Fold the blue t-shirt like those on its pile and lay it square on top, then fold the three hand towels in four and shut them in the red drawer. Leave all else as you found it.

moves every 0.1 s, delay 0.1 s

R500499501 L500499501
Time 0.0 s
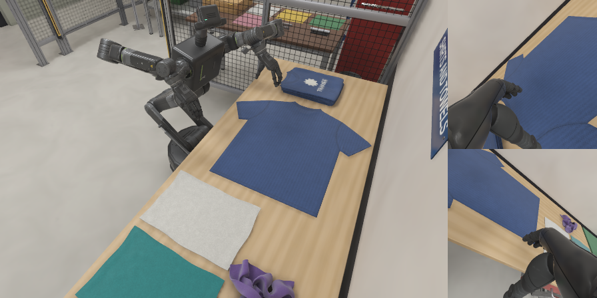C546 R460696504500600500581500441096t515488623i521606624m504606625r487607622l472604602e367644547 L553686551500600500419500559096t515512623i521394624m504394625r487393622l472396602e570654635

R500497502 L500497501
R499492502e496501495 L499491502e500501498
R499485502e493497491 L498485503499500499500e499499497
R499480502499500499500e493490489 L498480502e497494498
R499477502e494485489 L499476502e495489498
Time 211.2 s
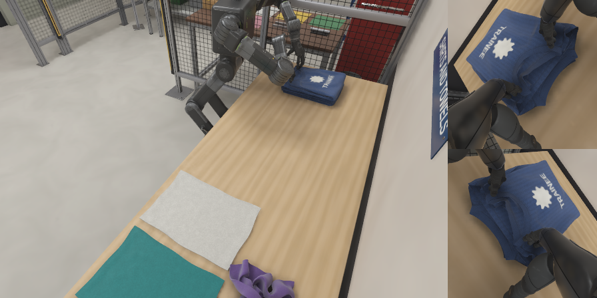C546 R587720620473596505595527485096t515488623i521606624m504607625r488607622l472605602e567670543 L610719661482596521437473573096t515512623i521394624m504394625r487393622l472396602e588645743

R499501500 L499501499m500499500
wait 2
R499500499 L499500500
Lm499500500
hold
R499500499m500499500
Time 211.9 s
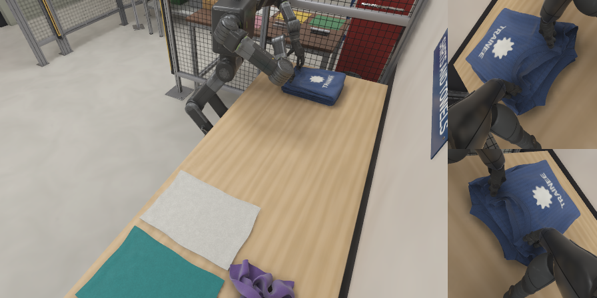C546 R587721620473596505595527485096t515488623i521606624m504606625r488607622l472605602e567670543 L609720661482596521437473573096t515512623i521394624m504393625r487393622l472396602e588645743

hold
hold
hold
hold
hold
hold
hold
Lm501500500
hold
hold
hold
hold
hold
Lm499501501
hold
hold
Rm500500501
hold
hold
Rm500499500 Lm500500499
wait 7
Lm501500501
hold
Rm499500500
hold
hold
hold
Lm500501500
hold
Rm499499500
hold
hold
hold
hold
hold
Lm500500499
hold
hold
hold
Lm500500501
Rm500501500
Rm501500500
hold
Lm499500500
Rm499500500
hold
hold
hold
Lm500500501
hold
Lm501500500
hold
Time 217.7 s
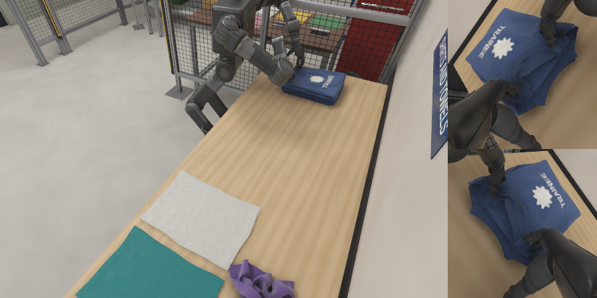C546 R587721620473596505595527485096t515488623i521606624m504606626r488607622l472605602e567670543 L610720661482596521437473573096t515512623i521394624m504394625r487393622l472396602e588645743

hold
Rm500500501
hold
hold
hold
Rm499500500
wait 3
Rm499500499
R498500500 L498500501
R496500501 L497500502
R495500501 L496499503
R494499501 L495499503
R494499502m500498501 L495499504
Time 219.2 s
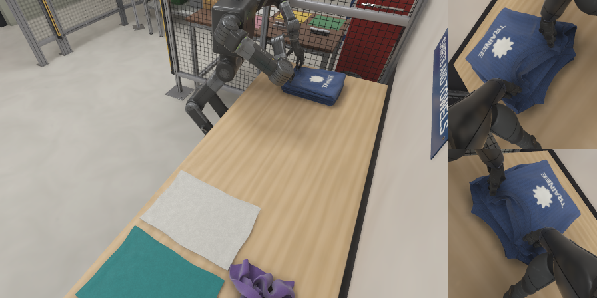C546 R586721621474596505595527484096t515488623i521606624m503608624r488607622l472605602e567671543 L609720662482596521437473573096t515512623i521394624m504393625r487393622l472396602e587645744

R494499502 L495499504
R494499502m501498501 L495499504
R494499501 L495499503
R495499501 L496499503m500501500
R496500501 L496500503
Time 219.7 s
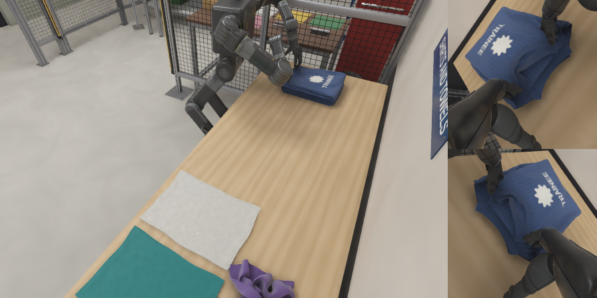C546 R583720622473596505595527484096t515488623i521606624m504607625r488607622l472605602e567672544 L606720665482596521437473573096t515512623i521394624m504393625r487393622l472396602e585644746

hold
hold
hold
Rm501498500
hold
hold
hold
hold
Rm500500501
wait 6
Rm500500499
hold
hold
hold
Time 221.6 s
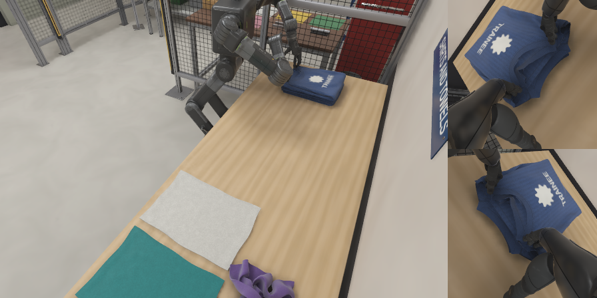C546 R582720622473596505595527484096t515488623i521606624m504606625r488607622l472605602e567672545 L606720666482596521437473573096t515512623i521394624m504394625r487393622l472396602e584644747

hold
hold
hold
hold
Rm500500501
hold
hold
hold
hold
hold
hold
hold
hold
Rm500500499
hold
hold
hold
hold
hold
Rm500500501
hold
hold
hold
hold
hold
hold
hold
hold
hold
Rm500501500
hold
hold
hold
hold
hold
hold
hold
Rm500500499
hold
hold
hold
hold
hold
Rm500500501
hold
hold
hold
hold
hold
hold
hold
hold
hold
hold
hold
hold
hold
hold
hold
Rm500501500
hold
hold
hold
hold
hold
hold
hold
hold
hold
Rm500500499
hold
hold
hold
hold
Rm500500501
hold
hold
hold
hold
hold
hold
hold
hold
Rm500501500
hold
hold
hold
hold
hold
hold
hold
hold
hold
hold
hold
hold
hold
hold
hold
hold
hold
hold
hold
hold
Rm500500499
hold
hold
hold
hold
Rm500500501
hold
hold
hold
hold
hold
hold
hold
hold
hold
hold
hold
hold
Rm500501500
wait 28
Rm499500500
Rm499500500
Rm500500499
Rm501500500
R499499499
hold
hold
hold
hold
hold
Rm499500500
hold
hold
hold
hold
hold
hold
hold
Rm501500500
hold
hold
hold
R499485500t500510501i500490501m500494500r500494500l501496502 L499484499t500495501i500505501m500506500r500506500l500504502
